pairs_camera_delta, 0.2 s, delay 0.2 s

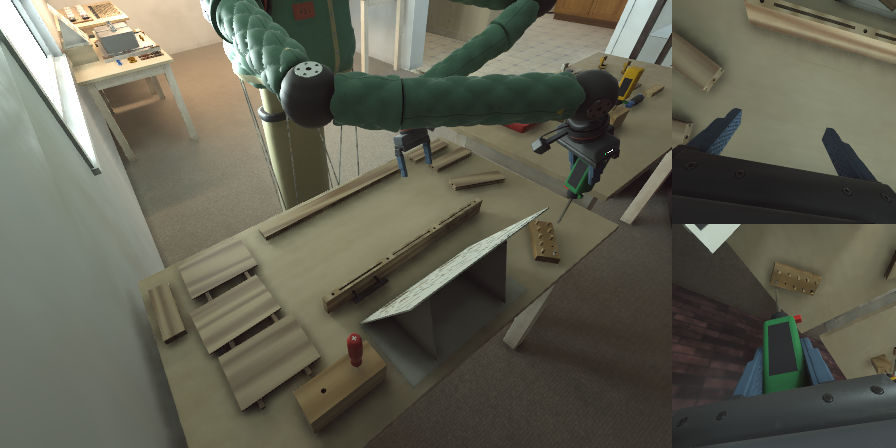R 553 -115 745, 48 55 68, -24 -66 71, 42. L 272 -192 1125, 28 87 40, -81 44 -39, 104. Base. Camera 782, -7 -72 -69

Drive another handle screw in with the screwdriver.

R: position x=+34 y=+35 z=+42 rotation rx=-0.2 ry=+0.1 rz=-0.2 grip=-10 | L: position x=+0 y=+0 z=+0 | base forward=+0 left=+0 turn_left=+0.0
